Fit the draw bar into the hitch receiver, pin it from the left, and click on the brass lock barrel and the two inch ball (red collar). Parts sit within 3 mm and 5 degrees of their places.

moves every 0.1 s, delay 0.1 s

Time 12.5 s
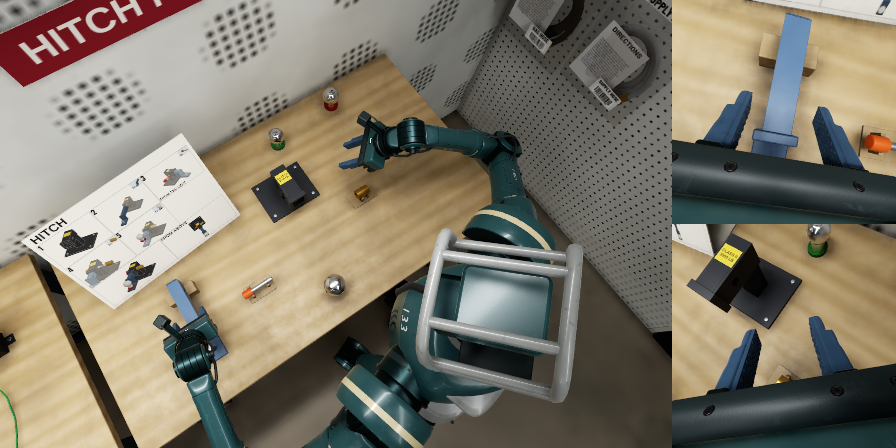C572 R503756383437576516524500597049e604749382 L407773279466581549583500556062e459748187

R499517507500503497500
R498508503
hold
R500500499500500499500
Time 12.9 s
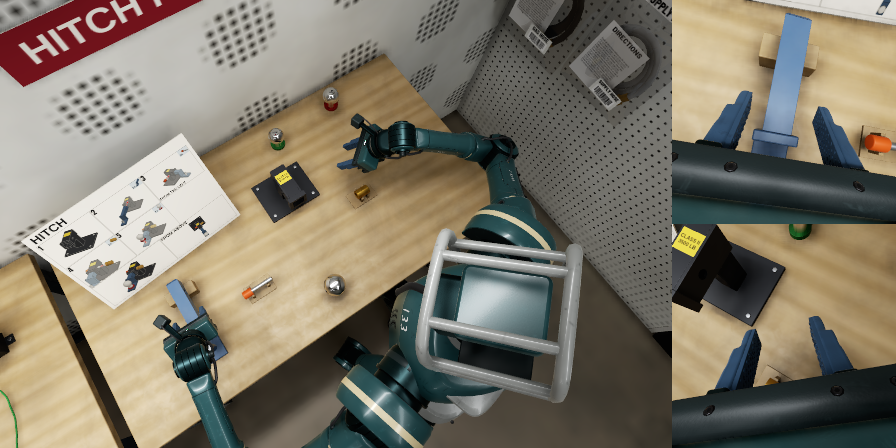C572 R503762385440578518528500596049e603751381 L407773279466580549583500556062e459748187

hold
R500500500500500500500
hold
hold
L499504501500500500497
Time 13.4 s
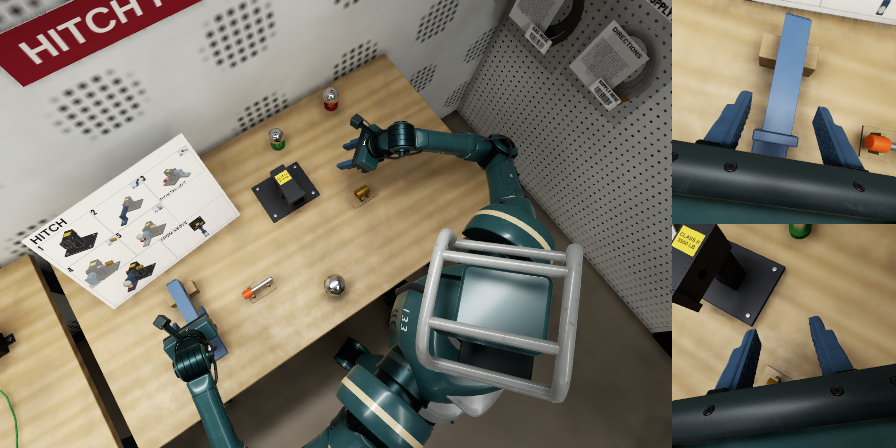C572 R503762385441579518528499596049e603751382 L407773279466580549583500556062e459748187

L498508503500500500492
L497514505
L496518506499500500496
L496520504
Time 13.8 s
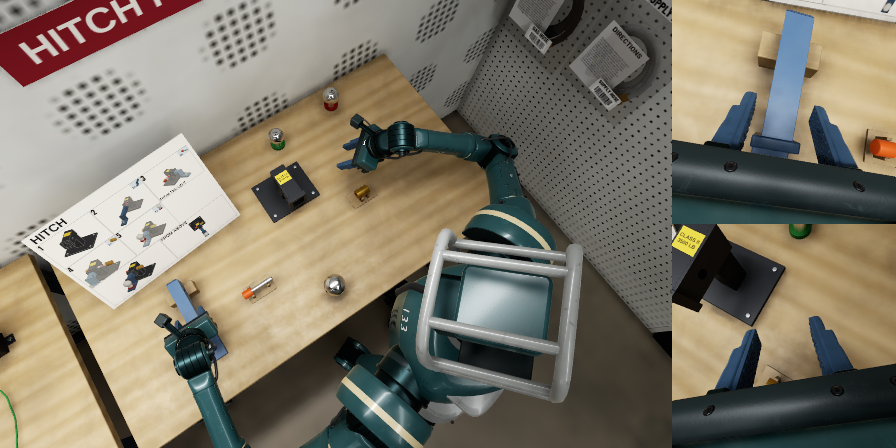C572 R503762385441579518528499596049e603751382 L406777280466581549583500556050e459749188

L497517503
L500514501
L500510500
L500506500
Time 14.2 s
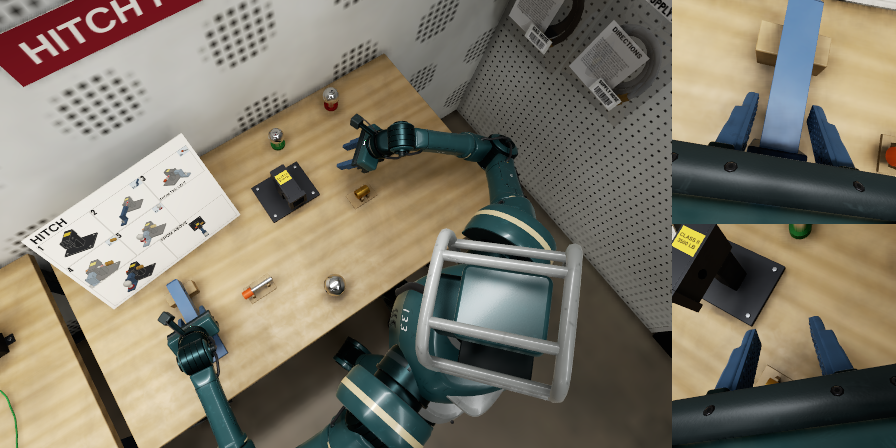C572 R503762385441579518528499596049e603751382 L405784281466581548583501556050e460752190

L500503500500500500497
L500500500500500500497
L500499500500500500471
hold
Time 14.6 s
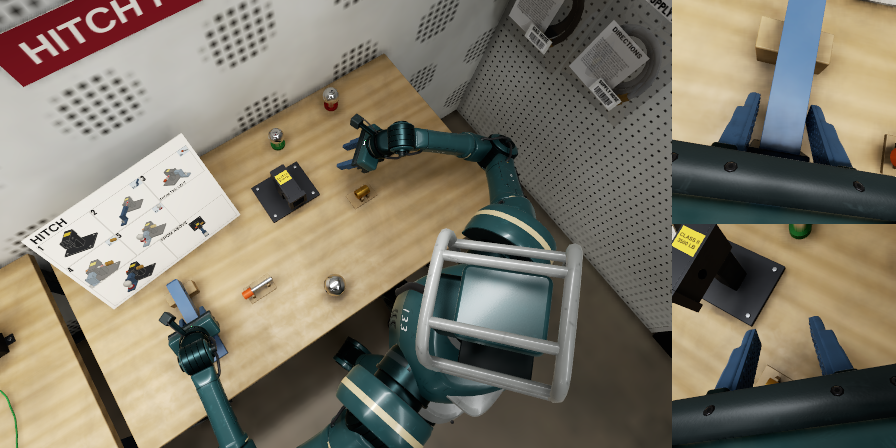C572 R503762385441579518528499596049e603751382 L405785281466581548583501556038e460753190

L500500500
hold
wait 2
L500494500
L500485500
